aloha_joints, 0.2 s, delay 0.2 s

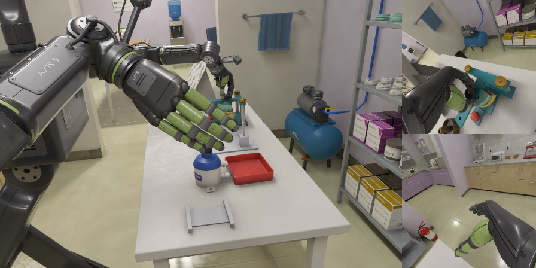R joints 93 80 -62 142 55 -106 141, 418 -344 328, 73 18 -66, 24 -97 0, 96, tips 15 -12 123, 21 106 124, 4 106 125, -13 107 122, -28 104 102. L joints 80 52 -77 79 46 -87 80, 593 427 119, -1 1 -100, -58 -82 0, 23, tips 10 -25 124, 29 -59 125, 12 -67 125, -10 -41 62, -22 -40 56. Torso joints 435. Base. Camera 355 -784 497, 9 91 -41, 99 -13 -6
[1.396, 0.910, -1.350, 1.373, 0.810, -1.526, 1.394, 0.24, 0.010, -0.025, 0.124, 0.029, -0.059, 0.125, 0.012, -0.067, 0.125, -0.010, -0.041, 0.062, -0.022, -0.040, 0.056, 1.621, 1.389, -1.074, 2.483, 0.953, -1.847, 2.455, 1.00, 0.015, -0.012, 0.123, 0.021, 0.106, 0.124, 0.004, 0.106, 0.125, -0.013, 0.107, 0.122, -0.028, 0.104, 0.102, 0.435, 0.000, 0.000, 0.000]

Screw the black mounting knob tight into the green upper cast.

[1.396, 0.911, -1.350, 1.373, 0.811, -1.525, 1.393, 0.34, 0.013, -0.020, 0.124, 0.029, -0.066, 0.125, 0.008, -0.070, 0.125, -0.010, -0.041, 0.061, -0.021, -0.040, 0.055, 1.621, 1.388, -1.074, 2.483, 0.952, -1.847, 2.455, 1.00, 0.015, -0.012, 0.123, 0.021, 0.106, 0.124, 0.004, 0.106, 0.125, -0.013, 0.107, 0.122, -0.028, 0.104, 0.102, 0.435, 0.000, 0.000, 0.000]
